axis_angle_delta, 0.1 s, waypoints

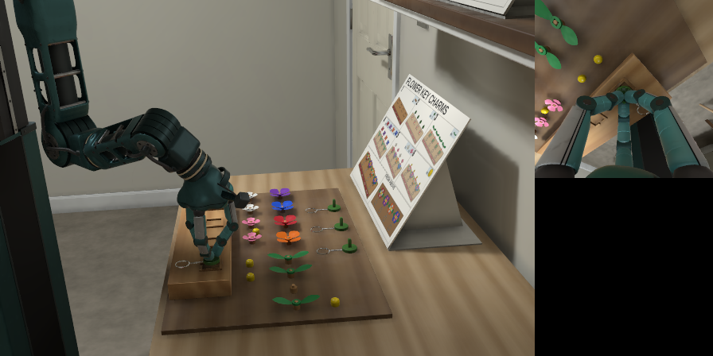R 372 -83 76, 0 0 -100, -86 -50 0, 3, tips 0 -9 152, 8 5 152, -9 5 153. Base. Camera 707 -1031 592, -21 91 -36, 98 21 -5

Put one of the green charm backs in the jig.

position: -0.2 0.0 -0.4; rotation: 0.00 0.00 -1.00 1.1; gripper: 0.0; thumb: 0.0 0.5 -0.2; index: -0.7 -0.3 -0.3; middle: 0.8 -0.4 -0.4
